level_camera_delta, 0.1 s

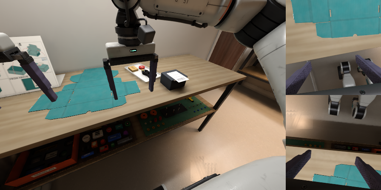R -33 222 286, 0 100 0, -94 0 -34, 128. L -345 194 199, 0 100 0, 94 0 34, 128. Base. Head -20 40. Camera 356, 0 64 77, 100 0 0

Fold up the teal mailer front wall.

L500501501
